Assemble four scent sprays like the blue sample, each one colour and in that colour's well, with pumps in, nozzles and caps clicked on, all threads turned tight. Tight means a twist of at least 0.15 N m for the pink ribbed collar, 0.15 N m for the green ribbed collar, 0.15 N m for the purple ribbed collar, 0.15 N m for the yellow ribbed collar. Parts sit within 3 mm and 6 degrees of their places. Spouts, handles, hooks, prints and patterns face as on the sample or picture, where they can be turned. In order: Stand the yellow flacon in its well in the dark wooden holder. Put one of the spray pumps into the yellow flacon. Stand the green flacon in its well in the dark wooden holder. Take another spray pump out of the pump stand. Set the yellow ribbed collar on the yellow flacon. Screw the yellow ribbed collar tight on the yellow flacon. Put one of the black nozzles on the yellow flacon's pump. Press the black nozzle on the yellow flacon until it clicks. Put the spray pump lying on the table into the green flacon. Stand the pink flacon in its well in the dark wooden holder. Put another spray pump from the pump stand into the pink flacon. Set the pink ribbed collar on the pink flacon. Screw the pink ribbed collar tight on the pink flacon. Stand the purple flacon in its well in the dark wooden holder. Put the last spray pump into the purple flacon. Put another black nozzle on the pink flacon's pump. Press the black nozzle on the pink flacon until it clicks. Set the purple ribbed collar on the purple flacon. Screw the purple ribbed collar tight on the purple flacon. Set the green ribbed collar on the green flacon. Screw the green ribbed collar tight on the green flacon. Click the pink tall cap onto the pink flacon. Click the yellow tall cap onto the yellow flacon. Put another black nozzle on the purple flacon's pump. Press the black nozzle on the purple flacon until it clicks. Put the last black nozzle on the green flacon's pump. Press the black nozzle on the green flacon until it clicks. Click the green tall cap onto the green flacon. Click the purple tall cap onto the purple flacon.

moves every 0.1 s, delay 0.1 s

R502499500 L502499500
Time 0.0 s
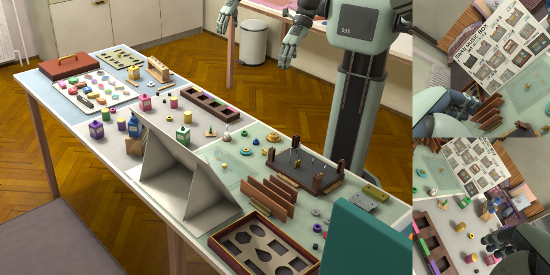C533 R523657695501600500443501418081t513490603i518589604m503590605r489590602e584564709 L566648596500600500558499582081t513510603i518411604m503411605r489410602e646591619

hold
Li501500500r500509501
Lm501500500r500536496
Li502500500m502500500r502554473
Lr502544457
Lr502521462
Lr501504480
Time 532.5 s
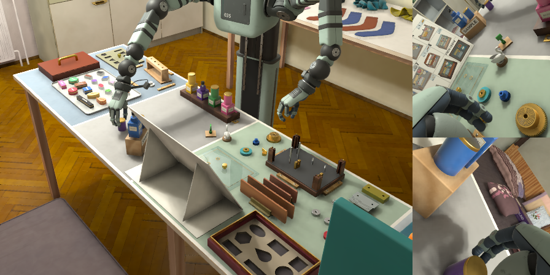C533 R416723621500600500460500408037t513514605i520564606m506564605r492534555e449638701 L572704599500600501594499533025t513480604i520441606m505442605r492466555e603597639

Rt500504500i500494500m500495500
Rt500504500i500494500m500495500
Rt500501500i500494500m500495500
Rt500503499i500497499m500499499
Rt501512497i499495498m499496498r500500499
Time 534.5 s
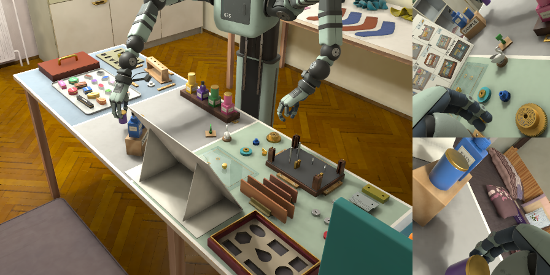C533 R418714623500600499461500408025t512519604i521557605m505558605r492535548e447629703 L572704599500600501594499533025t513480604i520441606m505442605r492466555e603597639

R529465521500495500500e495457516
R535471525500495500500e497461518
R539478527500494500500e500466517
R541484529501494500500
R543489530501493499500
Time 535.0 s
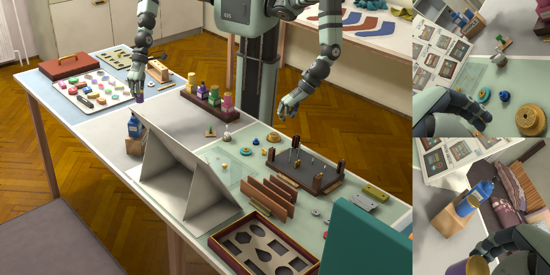C533 R436698635500600499470499405025t512519604i521557605m505558605r492535547e445605712 L572704600500600501594499533025t513480604i520441606m505442605r492466555e603597639

R543492531500493499500
R543494531500494500500
R544494531501494500500
R544494531501493499500
R544494531500493499500
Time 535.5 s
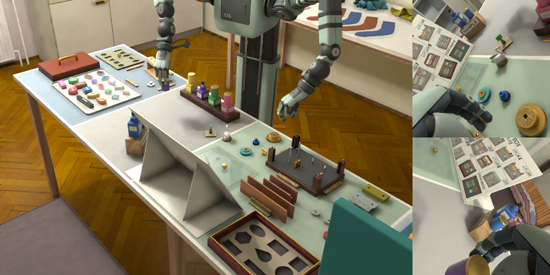C533 R460694651500600499482499402025t512519604i521557605m505558605r492535547e449592719 L572704600500600501595499533025t513480604i520441606m505442605r492466555e603597639

R544494531500493500500e510488502
R544494531500493500500
R543495530500494500500
R541496528500494500500
R535500524500495499500
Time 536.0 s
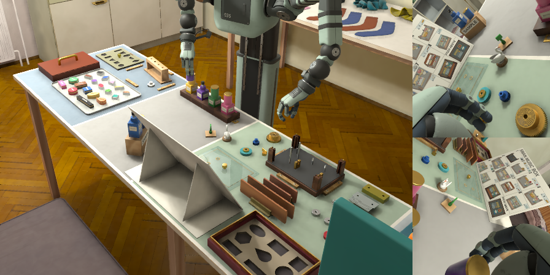C533 R484691668500600499495499400025t512519604i521557605m505558605r492535547e456585719 L572704600500600501595499533025t513480604i520441606m505442605r492466555e603597639

R526504519500496499500
R516507513500497500500
R508508507
R503506503
hold
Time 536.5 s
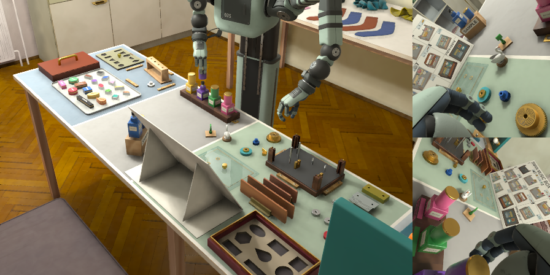C533 R495694675500600499500499400025t512519604i521557605m505558605r492535547e465583714 L572704599500600501594499533025t513480604i520441606m505442605r492466555e603597639

hold
hold
R500501501t504528490i497485495m500487495r500501500
R500503501t504531488i497483495m500485495
R500506501501500499500t505532487i497482494m499484494
R500510501
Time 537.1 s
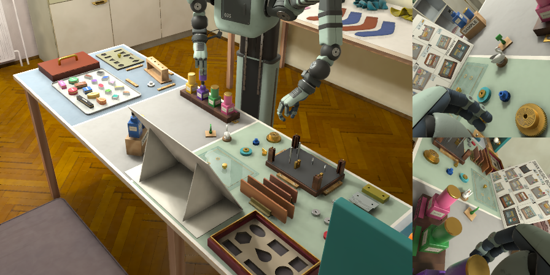C533 R495695674500600499500499400025t513520604i520557605m506557605r492536547e465585712 L572704600500600501595499533025t513480604i520441606m505442605r492466555e603597639

R500513502500500500500t504532487
R500514502
R500515501
R500516501
R499515501
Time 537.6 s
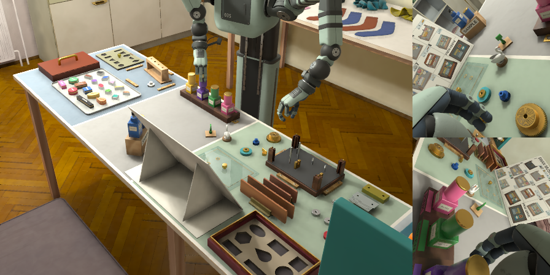C533 R495703674501600500500500400024t514520604i519557605m504557605r492536547e464591707 L572704599500600501594499533025t513480604i520441606m505442605r492466555e603597639

R500514501
R500513502t502532487
R500512503
R500513502
R500513502
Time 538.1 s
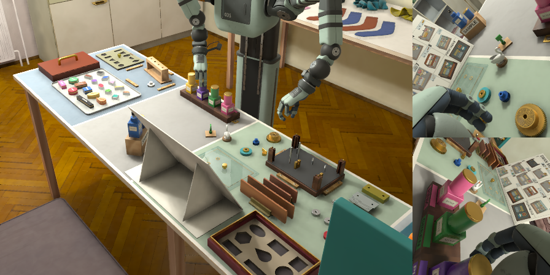C533 R495709674501600498500498400024t514520604i519556605m504556604r492536547e463598703 L572704600500600501595500533025t513480604i520441606m505442605r492466555e603597639

R499508502
R499503503
R499498503
R500493503
R500490502
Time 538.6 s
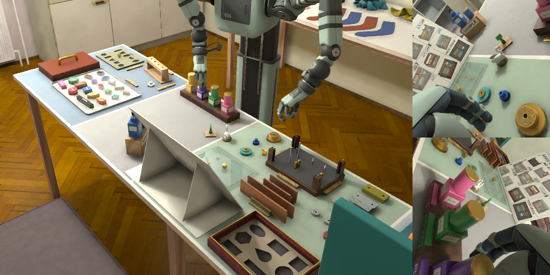C533 R495709674501600500500500400024t514519604i520556605m503556604r492536547e463598703 L572704599500600501594499533025t513480604i520441606m505442605r492466555e603597639

R500491502
R500495502
hold
R500499501
hold
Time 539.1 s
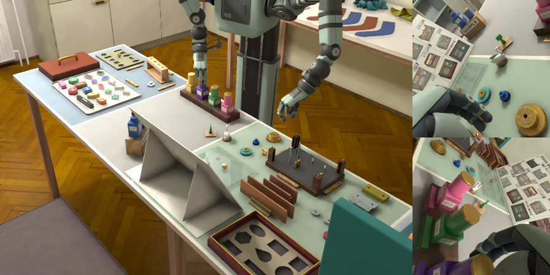C533 R495706674501600499500499400024t513519604i520556605m503556605r492536547e463595705 L572704599500600501594499533025t513480604i520441606m505442605r492466555e603597639

hold
R500503502
R500506502t502525491i499487496m501489495
R500506502t501509498i500496499m500496499
R500505501t500499500i499500500m499500500
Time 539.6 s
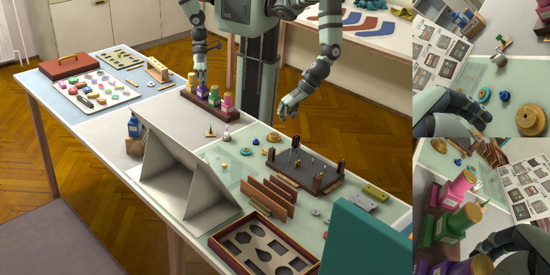C533 R495708674501600500500500400024t513519604i521556605m504557604r492536547e463596704 L572704599500600501594499533025t513480604i520441606m505442605r492466555e603597639

Ri499501500m500501500
Ri499501500
Rt500500499i500501500m500501500
Rt500498500i500503500m500503500
Rt500494500i500507500m500508500r500499502
Rt500493500i500509500m501510500r500499504
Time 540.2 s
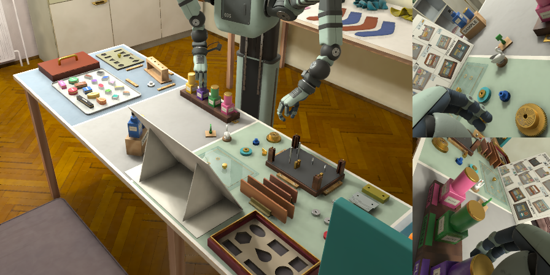C533 R495709674501600500500500400031t513516604i520559605m503560605r492536547e463598703 L572704600500600501594499533025t513480604i520441606m505442605r492466555e603597639

Rt499496500m502506500r500499504
Ri500503500r500499505
R500500501t500501500r500499504
Rt500501500r500499503
Rr500499502
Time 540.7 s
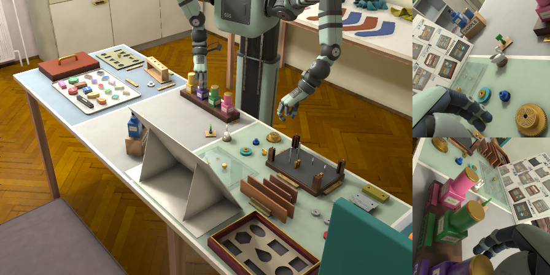C533 R495709674501600500500500400044t513511604i520567605m505567605r492534554e463598703 L572704599500600501594499533025t513480604i520441606m505442605r492466555e603597639

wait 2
R500498501 Lt500503500i500497500m500496500
R500497501 Lt500507500i500494500m500493500
R499496501 Lt500510500i500491500m500490500
R499495501 Lt500511500i500489500m500489500
R500496501 Lt500512500i500489500m500489500
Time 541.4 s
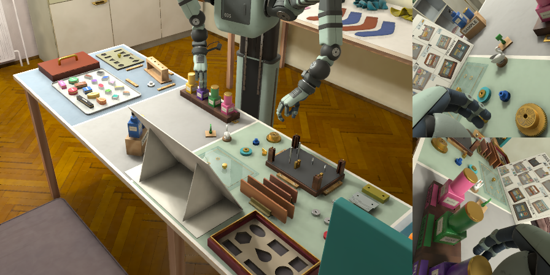C533 R495708674501600500500500400043t513511604i520567605m505567605r492533555e463597704 L572704599500600501594499533037t513485605i520436606m505436605r492466555e603597639

R500496500 Lt500512500i500489500m500489500
R500490496 Lt500511500i500490500m500490500
R500482493t500498500i500502500m500502500
R500473493t500495500i500506500m500505500
R500465496t500492500i500509500m500509500e502472524
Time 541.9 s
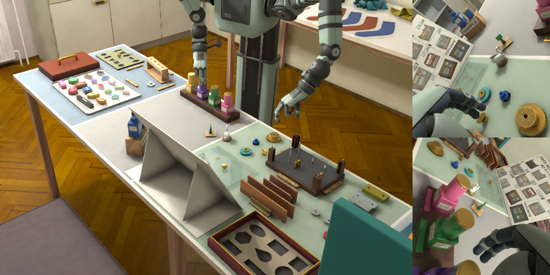C533 R495703672501600500500500400044t513511604i520567605m505568605r492533555e464592706 L572704599500600501595499533069t512502605i520420606m505420606r492466555e603597639

R500463503t500489500i500511500m500510500e501471528
R500467509501500500500t500490500i500509500m500510500e502475528
R500477510
R500486509
R500493506
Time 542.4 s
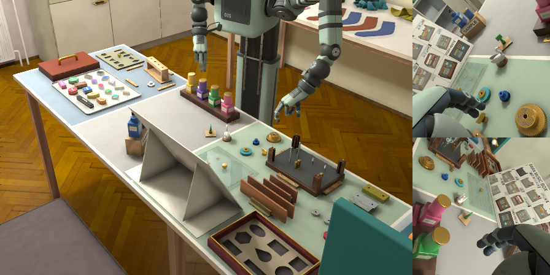C533 R495686673501600500500500400070t513498604i520581605m505581605r492533555e466578720 L572704600500600501594499533071t512503605i520419606m505419606r492466555e603597639

hold
hold
hold
hold
hold
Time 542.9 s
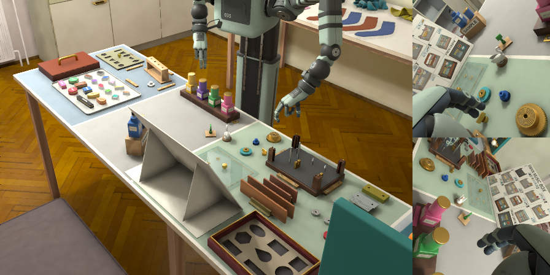C533 R495684674501600500500500400072t513497604i520581605m505582605r492533555e466576722 L572704599500600501595499533071t512503605i520419606m505419606r492466555e603597639

hold
hold
hold
hold
hold
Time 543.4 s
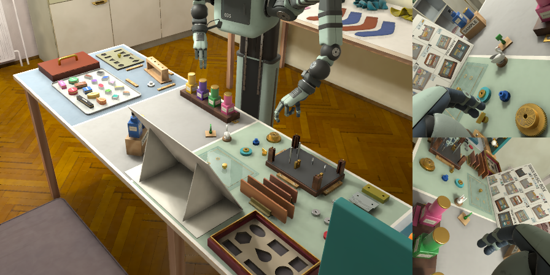C533 R495684674501600500500500400072t513497604i520581605m505582605r492533555e466577722 L572704600500600501594499533071t512503605i520419606m505419606r492466555e603597639

done
